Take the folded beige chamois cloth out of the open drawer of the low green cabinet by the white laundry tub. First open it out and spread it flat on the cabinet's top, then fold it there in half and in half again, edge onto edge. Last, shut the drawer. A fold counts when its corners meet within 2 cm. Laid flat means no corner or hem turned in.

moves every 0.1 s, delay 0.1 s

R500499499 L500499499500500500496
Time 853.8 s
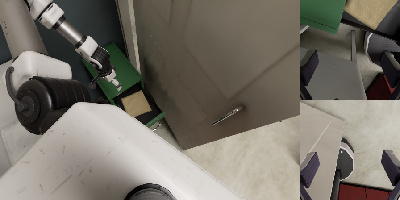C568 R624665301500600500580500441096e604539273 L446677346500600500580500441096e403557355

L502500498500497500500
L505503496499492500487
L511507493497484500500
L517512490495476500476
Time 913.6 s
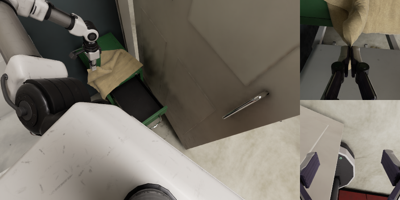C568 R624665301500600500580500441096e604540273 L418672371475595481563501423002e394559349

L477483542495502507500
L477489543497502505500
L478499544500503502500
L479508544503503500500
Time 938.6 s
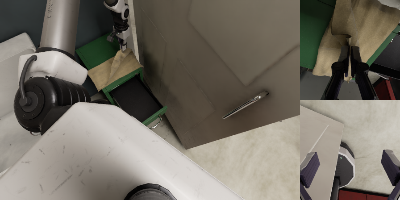C568 R624665300500600500580500441096e603539273 L460672402490599491581503441002e450551367

L532527484502518495500
L526531488503515494500
L519533492503512494500
L514531495503509495500
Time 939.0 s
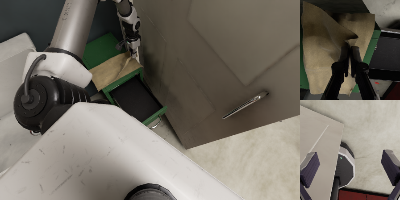C568 R623665300500600500580500441096e603539273 L473682396494600495565500424002e462556367

L508523497503505496500
L505514498503502497500
L501506499
hold
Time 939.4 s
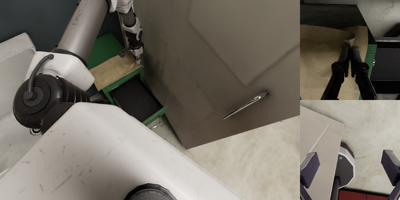C568 R623665300500600500580500441096e603539273 L477692395499600499558500419002e467564367

hold
hold
L502499497500500500510
L504499495500500500509
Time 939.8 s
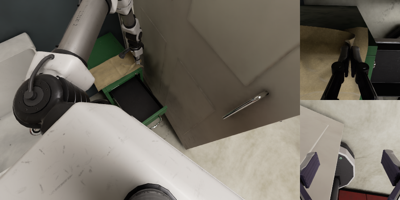C568 R623665300500600500580500441096e603539273 L477693395500600500558500419002e467565367

L507500492
L509498489500500500520
L509493488
L507485490500502499515
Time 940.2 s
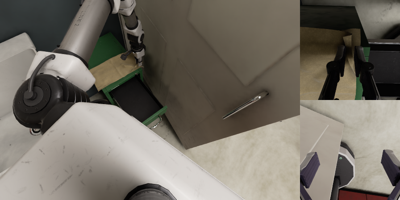C568 R623665300500600500580500441096e603539273 L480693392500600500558500419021e469564367

L502478495499508499500
L497474502498516500504
L491479511498528501500
L487487517498539501500
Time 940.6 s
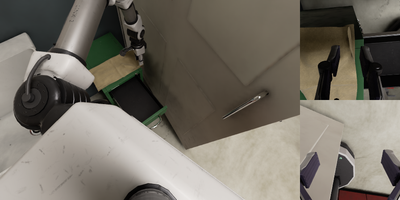C568 R623665300500600500580500441096e603539273 L481684392500600498545498411033e468557367

L486495520499546501503
L487501520500549500506
L489505519500549500500
L490506518501549499500
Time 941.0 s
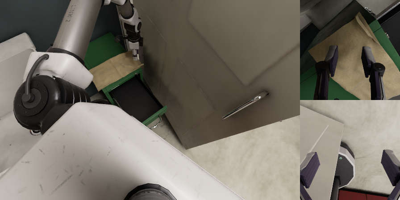C568 R623665300500600500580500441096e603539273 L475683400498600498484497401039e464558367

L492507517501548499500
L493507515501545498503
L495506511501534498500
L497503507501523499500
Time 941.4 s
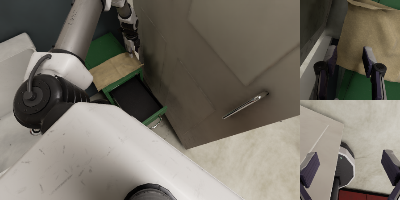C568 R623665300500600500580500441096e603539273 L472687407499600499428499430042e462564368

L498501503501512500500
hold
hold
hold
L501499496500491499496
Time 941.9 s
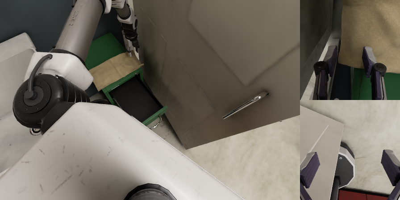C568 R623665300500600500580500441096e603539273 L472688408499600499419499442042e462566368

L502499494500481499486
L503499490500468500500
L504500488500458500490
L504501486500452500500
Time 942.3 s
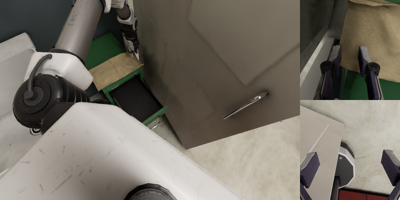C568 R623665300500600500580500441096e603539273 L472688407500600499435500424028e462565368

L504501485499451500492
L504503485498451501500
L504505486497451500496
L504508486495453500500
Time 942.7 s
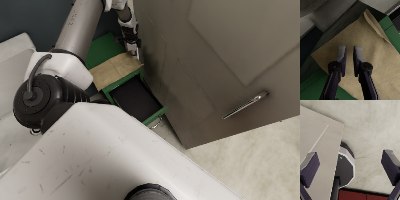C568 R623665300500600500580500441096e603539273 L474689401501600499496499400011e463564368

L504509486495456499500
L503510490496468499500
L502511492497480499500
L502509495498491499500
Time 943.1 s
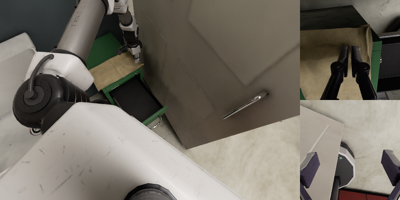C568 R623665300500600500580500441096e603539273 L475693397504600494551493415004e464567368

L502506497
hold
hold
L500499499500500500497
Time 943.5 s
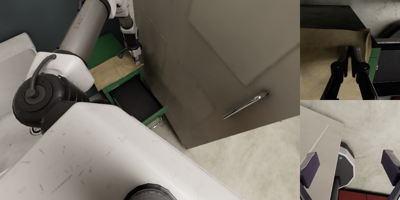C568 R623665300500600500580500441096e603539273 L476696396505600492558491419004e465570368

hold
L500499499500500500505
hold
hold
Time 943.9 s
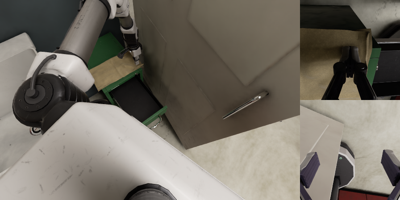C568 R623665300500600500580500441096e603539273 L476696396505600492558490419000e465570368

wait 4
L500500498
L500501498
L500502499501500500508
L500502498500500500500
L501501496499500499514
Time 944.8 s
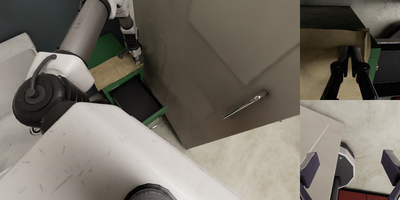C568 R623665301500600500580500441096e603539273 L476696396505600493558491419009e465571368

L502501495
L502500495500500500506
L502500494501501501500
L502500495503501503500
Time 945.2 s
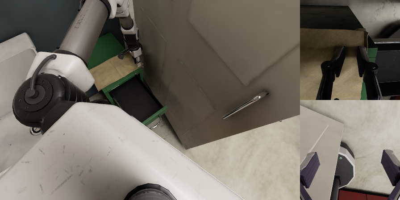C568 R623665301500600500580500441096e603539273 L477696394506600492558490419023e465570368

L502499495505500504500
L502499496506500504500
L501499497505500503500
L500500498503500502500
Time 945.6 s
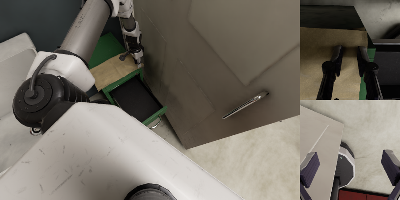C568 R623665300500600500580500441096e603539273 L478696393501600499558499419024e468568367

L500501499
hold
hold
hold
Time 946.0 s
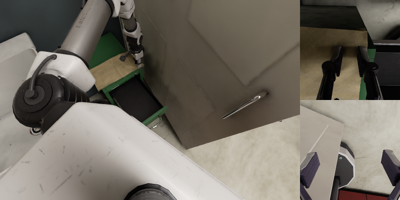C568 R623665301500600500580500441096e603539273 L478696393500600500558500419024e469568367

hold
L500497499
L500492499501501500505
L499485500501504500500
L498481502500508500506
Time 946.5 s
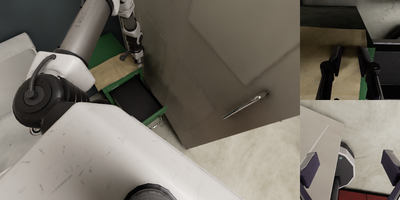C568 R623665300500600500580500441096e603539273 L478695393500600501557501418029e469567367

L497482502500510500500
L497487503500511500500
L498493501500508500500
L499497500
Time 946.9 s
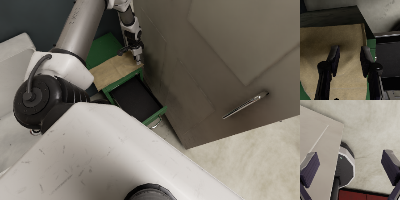C568 R623665300500600500580500441096e603539273 L477689395500600501545501411034e466561368

hold
hold
hold
L493501502500497500515
L486505507500494500540
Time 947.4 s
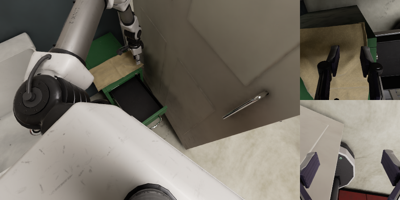C568 R623665300500600500580500441096e603539273 L477689395500600500544500410034e465561367

L477510513500491500538
L474512516500489500524
L478514513500491500500
L486514507501495501500
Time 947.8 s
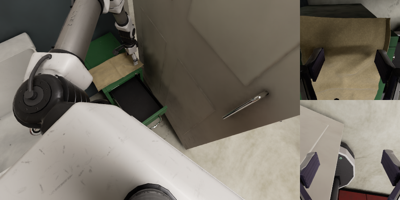C568 R623665300500600500580500441096e603539273 L468693400500600500556500417080e460566368

L493512502
L497508500
L499504500
hold
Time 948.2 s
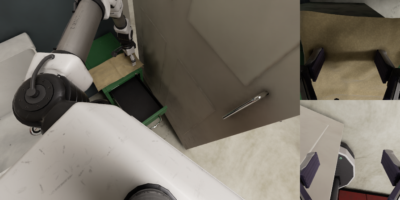C568 R623665300500600500580500441096e603539273 L465698402499600500558501418080e459572369

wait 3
L500499499
L500500499
L500501499
L500501499
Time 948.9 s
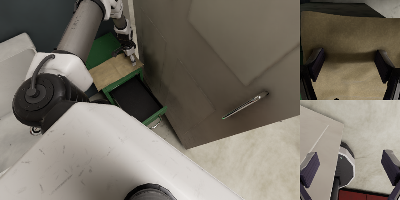C568 R623665300500600500580500441096e603539273 L465699402499600500558501418080e460573369

L498501498
L496501496
L495500495
L494501495500500500500
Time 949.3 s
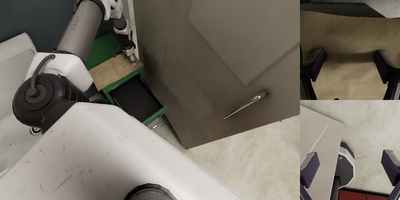C568 R623665301500600500580500441096e603539273 L464699402499600500558500418081e459573369

L495501496
hold
L498501497
hold
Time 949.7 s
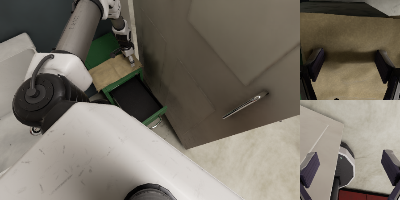C568 R623665301500600500580500441096e603539273 L463699401500600500558500418081e458572369

hold
hold
hold
L499494499
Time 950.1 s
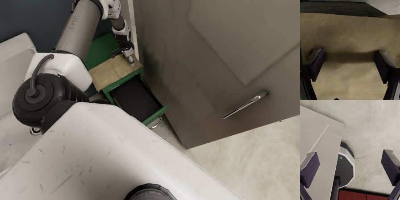C568 R623665301500600500580500441096e603539273 L463699401500600500558500418081e457572369

L500488499500503500500
L503482502500515500500
L507480505500528500497
L510482507500541500500
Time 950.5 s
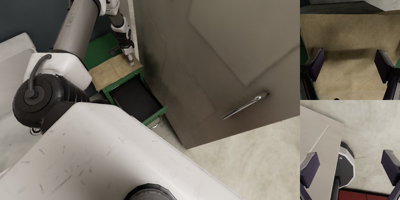C568 R623665300500600500580500441096e603539273 L464694401500600500547500411080e456569369

L512486508500549500484
L511491508500553500500
L510494508500554500481
L510496507500554500500
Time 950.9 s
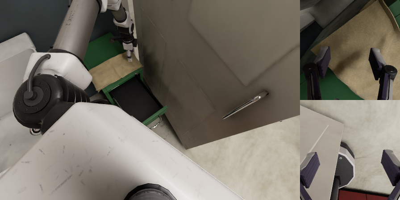C568 R623665300500600500580500441096e603539273 L468690405500600500482500402060e458565369

L510497506500553500488
L508498504500544500500
L505498503500532500500
L502499501500517500500
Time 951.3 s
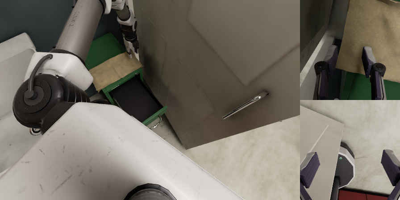C568 R623665300500600500580500441096e603539273 L471689407500600500425499434040e461566368

L501499499
L500499498501501500500
L500498499
L500498499
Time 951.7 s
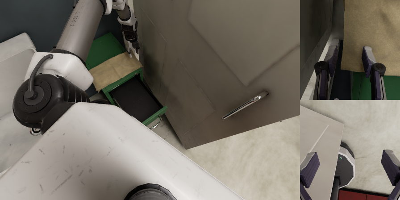C568 R623665300500600500580500441096e603539273 L472689408500600500418500442040e462567368

hold
L496497495500496500497
L489495490500490502500
L477490481500480504492
L465485472499469505500
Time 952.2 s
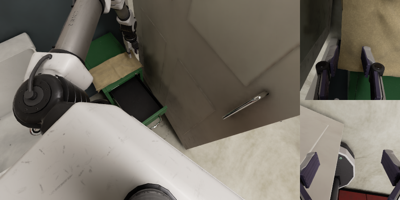C568 R623665300500600500580500441096e603539273 L470689406499600500422499437037e460565368

L456484463498461505493
L451487459498456504500
L450492456499454504492
L450497453499453505500
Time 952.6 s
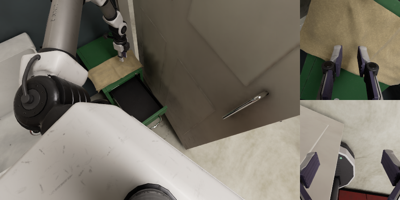C568 R623665300500600500580500441096e603539273 L454684394494600496461494408025e444556368

L451502452499455504493
L452506451499457503500
L454511451499461500497
L458516451499467498500
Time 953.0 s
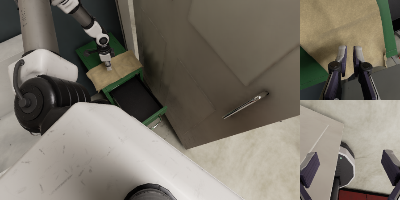C568 R624665300500600500580500441096e604539273 L435684376494599492522493403010e416557361

L467517458500476496500
L477514468501484496500
L487508481502491498500
L495503491
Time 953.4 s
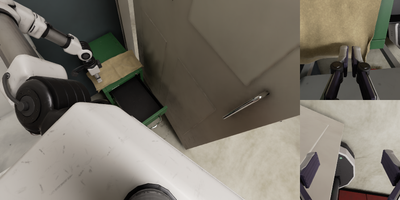C568 R624665301500600500580500441096e604540273 L422691360503600491555491417005e386569343

L499499497500499500504
L499498499500500500504
L499498499500500500504
hold
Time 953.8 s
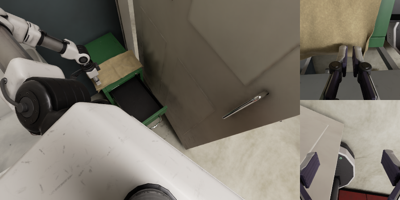C568 R624665301500600500580500441096e604540273 L420692358504600492558491419008e381573338

L499497499500500500497
hold
hold
L500498498
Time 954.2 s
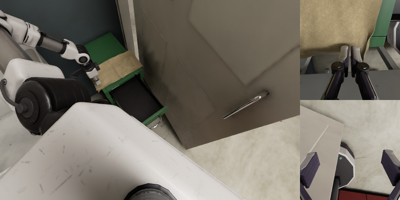C568 R624665301500600500580500441096e604540273 L420692358504600492558491419003e381573338

hold
hold
hold
hold
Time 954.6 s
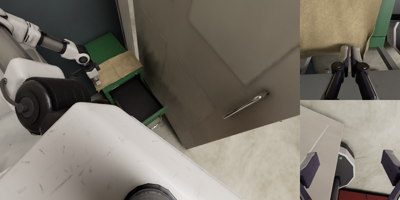C568 R624665301500600500580500441096e604540273 L420692358504600492558491419003e382572339

hold
L499497498
hold
hold
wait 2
